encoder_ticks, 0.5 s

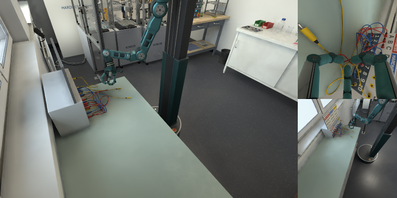R joints 25 15 85 24 -113 -42, 504 -31 67, 54 58 -61, 74 1 67, 20, tips 0 -19 136, 16 9 136, -16 9 136. Torso joints 789. Base. Camera 770 1008 792, -41 -65 -64, -86 52 2
2333,2222,3013,2319,760,1570,20,0,-19,136,16,9,136,-16,9,136,789,0,0,2048

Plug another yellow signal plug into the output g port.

2252,2398,2787,2032,772,1024,20,0,-19,136,16,10,136,-16,10,136,789,0,0,2048
